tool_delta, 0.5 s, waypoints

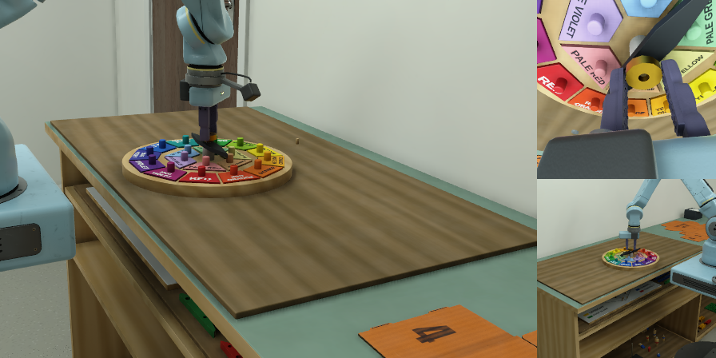R -101 284 1126, 1 100 0, 26 -1 96, 28. Base. Camera 1126, 1 31 95, 100 -4 0

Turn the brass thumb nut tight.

R512509499500500636472 B500500500
